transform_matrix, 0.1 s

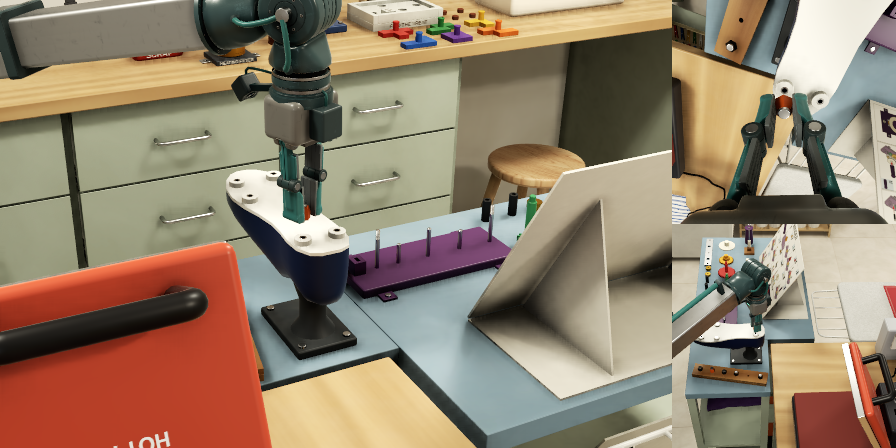R 649 -699 194, 0 0 -100, 93 36 0, 15. Base. Camera 215 -1620 667, 41 80 -44, 89 -46 1
matrix: -0.356 0.935 0.004 0.649 0.935 0.356 -0.001 -0.699 -0.002 0.003 -1.000 0.194; gripper: 0.015
base: 0.000 0.000 0.000

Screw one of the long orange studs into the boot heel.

matrix: -0.355 0.935 0.004 0.650 0.935 0.355 -0.001 -0.699 -0.002 0.003 -1.000 0.186; gripper: 0.000
